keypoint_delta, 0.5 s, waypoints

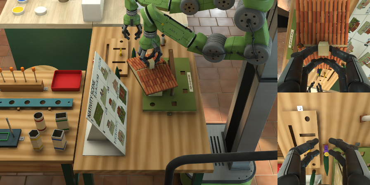R -30 1259 1688, 1 100 0, 100 -1 0, 26, tips 18 -21 146, 18 21 146, -18 21 146, -18 -21 146. L 56 1122 1313, 0 100 0, -93 0 -37, 20, tips 19 17 147, 18 -19 147, -18 -7 143, -18 5 142. Base. Camera 1383, 0 71 70, 100 -1 0

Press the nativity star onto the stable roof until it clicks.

R500500500496500500505500500i500500500m500500500r500500500 L552503600514500513489500487t500489496i500517494m500503499r500497499 B500500500
